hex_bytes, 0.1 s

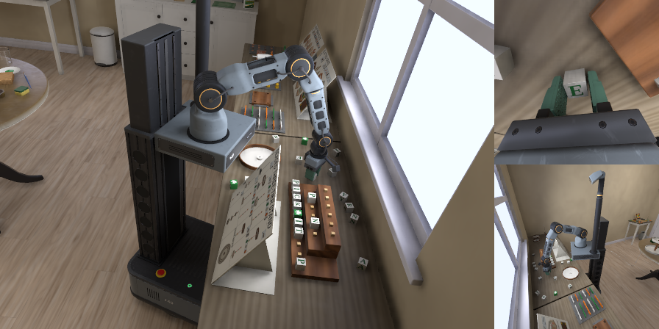R 370 935 1215, -1 100 0, -62 -1 -79, 34. Base. Camera 959, 6 60 80, 100 -10 0

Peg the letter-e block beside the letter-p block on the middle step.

7FD7FF806800800800CB5800800800
